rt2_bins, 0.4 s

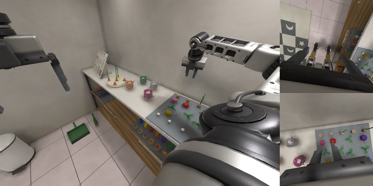R 263 -673 261, 4 -37 -93, -100 -10 0, 30. L 403 -14 373, 0 0 -100, 0 -100 0, 110. Base. Head -45 35. Camera 102 -62 504, 58 -58 -57, -71 -71 0

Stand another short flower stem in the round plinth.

0 118 121 123 128 128 123 185 128 128 128 128 128 128 0 128 128 128 128 128
